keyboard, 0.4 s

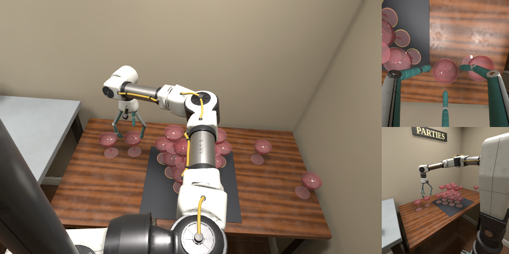R -207 832 789, 0 100 0, -88 0 48, 88, tips 0 -50 199, 44 26 200, -44 25 199. Base. Camera 1733, 5 70 71, 100 -7 0

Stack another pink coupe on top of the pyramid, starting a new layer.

> f33 q1
